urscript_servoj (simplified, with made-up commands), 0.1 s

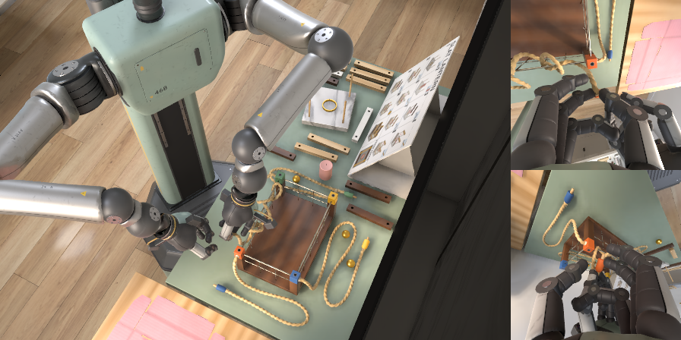R joints 111 61 -115 124 -47 11 -9, 480 -147 195, 14 51 -85, -97 26 0, 23, tips 0 -21 145, 23 24 147, 0 19 147, -23 -21 97. L joints 107 9 -106 94 -59 19 -68, 495 -89 196, -4 -27 -96, 38 -89 24, 3, tips 0 13 146, 23 -20 147, 0 -8 146, -23 22 98. Torso joints 720. Base. Camera 1058 -305 1442, -46 25 -85, 55 83 -6
right: servoj([1.9346, 1.0579, -2.0099, 2.1648, -0.8195, 0.1855, -0.1622])
right: rq_move(208)
right: set_thumb([0.000, -0.021, 0.145])
right: set_index([0.023, 0.024, 0.147])
right: set_middle([0.000, 0.019, 0.147])
right: set_ring([-0.023, -0.021, 0.097])
left: servoj([1.8739, 0.1645, -1.8447, 1.6487, -1.0364, 0.3361, -1.1916])
left: rq_move(248)
left: set_thumb([0.000, 0.013, 0.146])
left: set_index([0.023, -0.020, 0.147])
left: set_middle([0.000, -0.008, 0.146])
left: set_ring([-0.023, 0.022, 0.098])
set_torso([0.720])
set_base([0.000, 0.000, 0.0000])

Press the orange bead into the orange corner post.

right: servoj([1.9186, 1.0858, -2.0162, 2.1517, -0.7945, 0.1944, -0.2022])
right: rq_move(209)
right: set_index([0.023, 0.025, 0.147])
right: set_middle([0.000, 0.020, 0.147])
right: set_ring([-0.023, -0.021, 0.098])
left: servoj([1.9842, 0.0423, -1.9290, 1.7009, -1.0522, 0.2287, -1.3148])
left: rq_move(255)
left: set_thumb([0.000, 0.009, 0.145])
left: set_middle([0.000, -0.004, 0.145])
set_torso([0.719])
set_base([0.000, 0.000, -0.0003])
